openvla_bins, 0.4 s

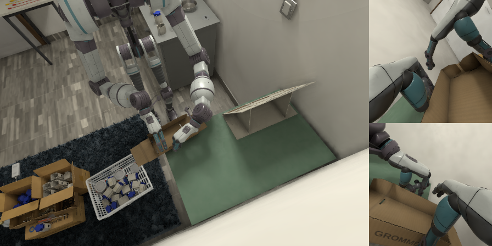R -137 89 1073, 21 69 69, 33 61 -72, 119, tips 20 -27 145, 30 141 146, 6 142 148. L -47 144 1058, -27 76 59, 58 -35 73, 0, tips 30 -55 99, 26 -60 154, 8 -54 93. Base. Camera 1820, -9 -45 -89

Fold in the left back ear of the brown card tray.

131 138 142 177 107 133 255 128 128 128 128 128 128 128 128 128 128 128 128 128 128 128 0 128 128 128 128 128 128 128 128 128 128 128 128
